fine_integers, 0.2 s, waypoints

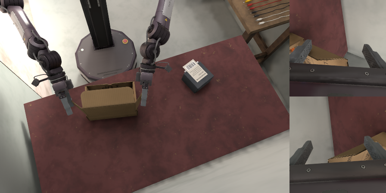R 703 -191 1039, 81 11 -58, -57 -8 -82, 110. L 740 122 1039, 77 -29 -57, 53 -21 82, 108. Base. Camera 1054 10 1975, -33 12 -94, 25 97 3
70275,-19081,103892,-17407,15156,-7912,11000,73993,12201,103948,18710,12795,6739,10849,0,0,0

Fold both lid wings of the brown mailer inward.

69679,-17380,103892,-17255,15179,-7980,11000,72651,10997,103448,18741,12827,6722,10852,43,-31,2
